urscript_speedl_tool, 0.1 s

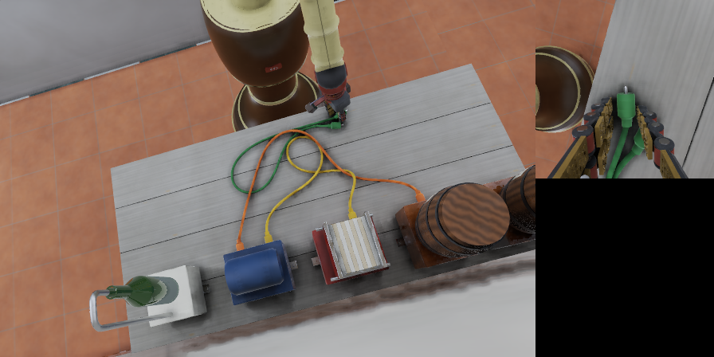R 86 1093 545, 12 99 7, 55 -1 -84, 31. Base. Camera 1119, -13 95 29, 99 14 0

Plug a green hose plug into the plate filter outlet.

speedl(in_tool([0.000, 0.000, 0.000, -0.03, 0.16, -0.01]), a=5)
rq_move(194)
set_base([0.000, 0.000, 0.00])
